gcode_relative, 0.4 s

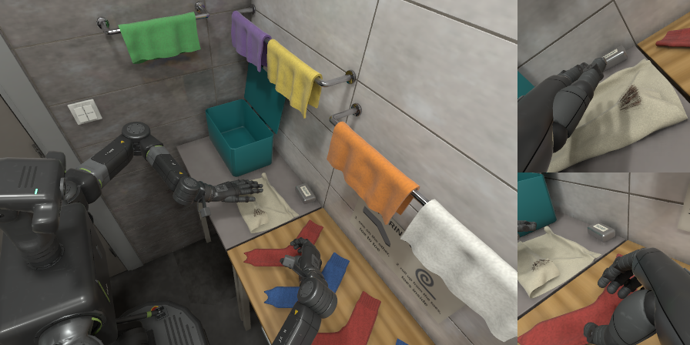R 589 -122 929, -24 64 -73, 89 45 11, 47, tips 15 16 124, 21 78 125, 4 78 125, -13 78 121, -28 80 109. L 535 133 885, 34 -11 -93, -94 -5 -34, 30, tips 57 -103 75, 27 -144 97, 4 -153 102, -18 -144 98, -40 -122 87. Base. Camera 310 -476 1755, 30 61 -73, 90 -44 0

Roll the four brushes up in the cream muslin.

T1 G91 G1 X0.0 Y0.0 Z0.0 A0.0 B0.0 C0.0 S47.0
T2 G91 G1 X-3.8 Y-5.1 Z-30.4 A-0.8 B-4.8 C0.7 S30.0
T2 M100 (index) -0.2 -0.6 -1.2
T2 M100 (ring) 0.0 -1.2 -0.8
